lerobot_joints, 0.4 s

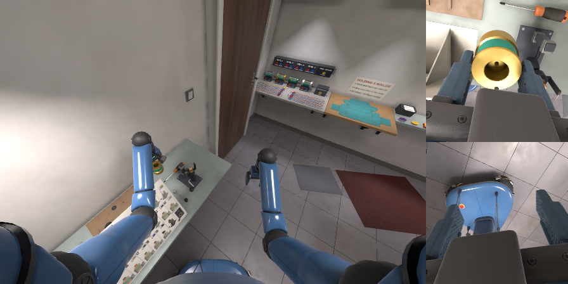R joints 1 14 101 0 -115 -1, 508 -224 233, 0 0 -100, 0 -100 0, 94. L joints 13 25 93 0 -113 42, 572 328 280, 8 2 -100, 82 -57 6, 58. Torso joints 835. Base. Camera 111 2 962, 69 2 -73, 2 -100 0
{"right_j1.pos": 1.1, "right_j2.pos": 14.0, "right_j3.pos": 100.9, "right_j4.pos": -0.1, "right_j5.pos": -115.0, "right_j6.pos": -1.2, "right_grip.pos": 100, "left_j1.pos": 12.8, "left_j2.pos": 24.9, "left_j3.pos": 93.1, "left_j4.pos": -0.3, "left_j5.pos": -113.0, "left_j6.pos": 42.2, "left_grip.pos": 62, "t1.pos": 835.2, "forward.pos": 0.0, "left.pos": 0.0, "turn_left.pos": 0.0}

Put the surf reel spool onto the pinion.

{"right_j1.pos": 1.2, "right_j2.pos": 14.1, "right_j3.pos": 100.9, "right_j4.pos": 0.0, "right_j5.pos": -115.0, "right_j6.pos": -1.2, "right_grip.pos": 100, "left_j1.pos": -0.1, "left_j2.pos": 30.8, "left_j3.pos": 84.3, "left_j4.pos": -0.2, "left_j5.pos": -112.0, "left_j6.pos": 55.2, "left_grip.pos": 52, "t1.pos": 835.2, "forward.pos": 0.0, "left.pos": 0.0, "turn_left.pos": 0.0}
